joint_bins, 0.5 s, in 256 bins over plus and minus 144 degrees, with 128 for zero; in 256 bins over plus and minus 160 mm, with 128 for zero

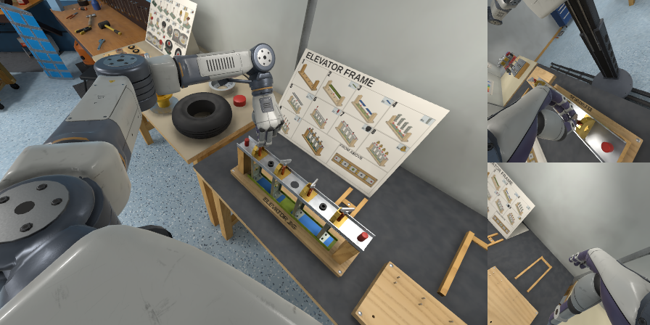R joints 117 89 -67 107 -86 102 -161, 392 -469 557, 0 0 -100, 100 0 0, 96, tips 15 -12 123, 21 106 124, 4 106 125, -13 107 122, -28 104 102. L joints 80 47 -86 77 121 -92 -103, 520 252 226, 0 -1 -100, 65 76 0, 0, tips 15 -40 123, 23 -58 125, 6 -53 124, -10 -41 57, -21 -40 52. Torso joints 856. Base. Camera 112 42 700, 51 34 -79, 56 -83 0

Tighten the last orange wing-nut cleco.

128 128 128 128 128 128 128 255 128 128 128 128 128 128 128 128 128 128 128 128 128 128 128 133 119 119 124 122 115 98 17 127 140 132 129 117 131 128 121 130 128 128 128 127 128 128 129 128 128 128
